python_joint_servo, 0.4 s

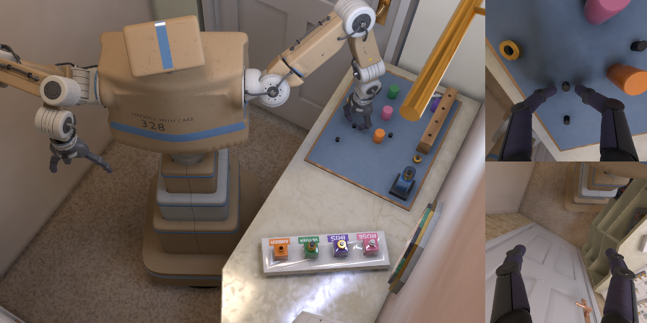R joints 158 28 -112 111 -84 59 74, 281 -225 1210, 0 0 -100, 0 100 0, 126, tips 0 -74 146, 0 74 147. L joints 41 137 -119 120 -18 6 -71, -78 573 873, 0 0 -100, 73 69 0, 28, tips 0 22 146, 0 -23 146. Torso joints 506. Base. Camera 986 245 2571, -47 -3 -88, -2 100 -2
right.servo_j([2.763, 0.480, -1.949, 1.934, -1.466, 1.024, 1.299])
right.gripper.move(0.126)
right.move_thumb(0.000, -0.074, 0.146)
right.move_index(0.000, 0.074, 0.147)
left.servo_j([0.719, 2.390, -2.085, 2.089, -0.308, 0.105, -1.235])
left.gripper.move(0.028)
left.move_thumb(0.000, 0.022, 0.146)
left.move_index(0.000, -0.023, 0.146)
torso.move(0.506)
base.move(0.000, 0.000, 0.000)

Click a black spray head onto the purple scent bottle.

left.servo_j([0.743, 2.362, -2.114, 2.076, -0.297, 0.084, -1.236])
left.gripper.move(0.016)
left.move_thumb(0.000, 0.015, 0.146)
left.move_index(0.000, -0.016, 0.146)
